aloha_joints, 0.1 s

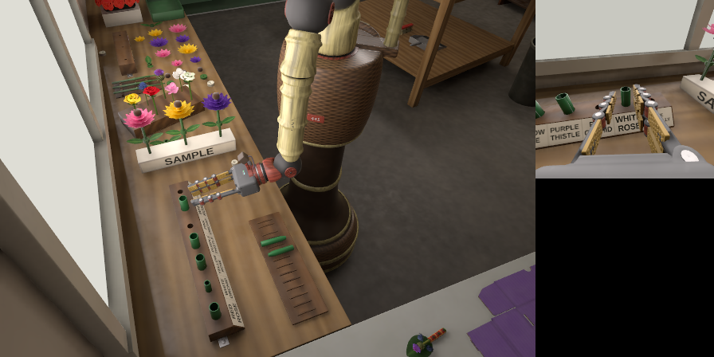R joints 3 40 67 64 -121 71 -8, 627 -256 946, 49 -84 -24, -86 -51 0, 35. Torso joints 417. Base. Camera 1239 148 1772, -65 -20 -73, -30 95 0
[0.053, 0.699, 1.162, 1.114, -2.115, 1.244, -0.144, 0.26, 0.417, 0.000, 0.000, 0.000]

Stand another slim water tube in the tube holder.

[0.024, 0.543, 1.101, 1.254, -1.985, 0.973, -0.251, 0.19, 0.417, 0.000, 0.000, 0.000]
